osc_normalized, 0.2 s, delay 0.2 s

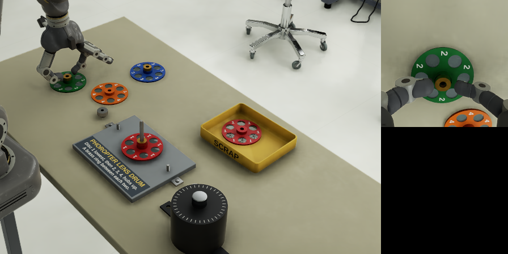R 471 219 23, 6 -1 -100, 99 -12 6, 28, tips 0 -27 158, 30 125 157, 0 24 160, -30 124 157. Camera -417 -1040 1043, 59 52 -62, 68 -73 3

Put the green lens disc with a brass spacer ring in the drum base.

[0.000, 0.000, 0.000, 0.000, 0.000, 0.000, 0.63, 0.000, 0.000, 0.000, 0.000, 0.000, 0.000, 0.000, 0.000, 0.000, 0.000, 0.000, 0.000]
